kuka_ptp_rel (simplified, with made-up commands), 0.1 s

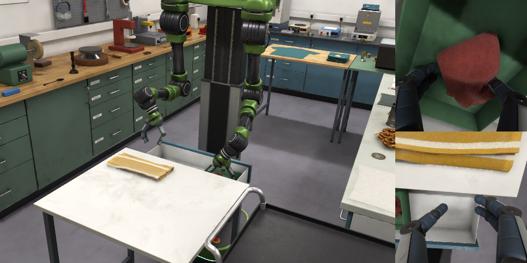R joints 2 -16 120 40 -101 84, 380 -160 199, 17 1 -99, 17 -99 2, 50, tips 0 -34 145, 12 33 147, -12 33 146. L joints 10 -26 97 43 -67 88, 289 189 24, 0 0 -100, 42 -91 0, 91, tips 0 55 145, 12 -53 147, -12 -53 147. Torso joints 740. Base. Camera 1844 827 1045, -82 -41 -41, -46 88 4

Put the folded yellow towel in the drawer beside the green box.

R: PTP_REL {A1 2.15, A2 2.79, A3 -3.04, A4 1.43, A5 -1.16, A6 -0.06}
R: GRIP(50.2)
L: PTP_REL {A1 -0.02, A2 -0.02, A3 0.17, A4 -0.04, A5 -0.10, A6 0.12}
L: GRIP(90.4)
